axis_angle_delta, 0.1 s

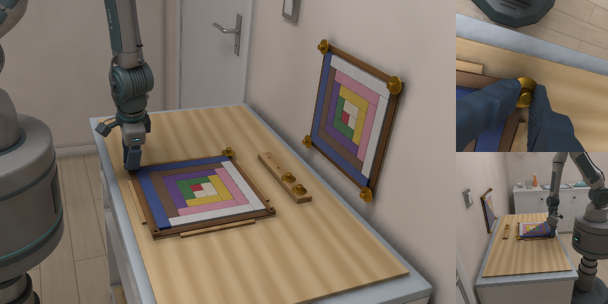R 349 17 845, 0 26 -97, 1 97 26, 14. Base. Camera 172 -997 1446, 35 80 -49, 93 -37 6

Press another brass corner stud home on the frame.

position: -0.1 0.0 -1.3; rotation: -0.16 0.94 -0.30 0.1; gripper: 0.9
base: 0.0 0.0 0.0
